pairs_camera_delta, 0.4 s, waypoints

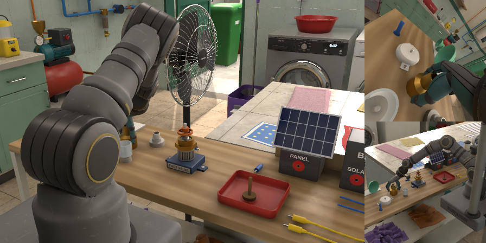R -166 46 1081, 1 92 39, -54 -32 78, 58, tips 13 5 104, 17 76 105, 4 74 105. Base. Camera 494, -2 -92 -39

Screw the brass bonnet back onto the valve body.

position x=+0 y=+0 z=+0 grip=-11 thumb thumb_x=+0 thumb_y=+8 thumb_z=+0 index index_x=+0 index_y=-7 index_z=+0 middle middle_x=+0 middle_y=+0 middle_z=+0 | base forward=+0 left=+0 turn_left=+0.0
